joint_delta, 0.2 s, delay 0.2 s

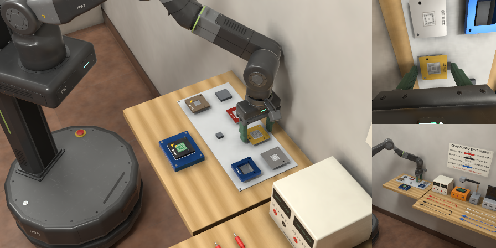R joints -4 73 38 0 68 44, 779 -13 24, 0 0 -100, -64 -77 0, 72. Torso joints 477. Camera 1037 -925 1054, -32 61 -72, 91 41 -5

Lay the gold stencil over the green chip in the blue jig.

R500501500500500500481
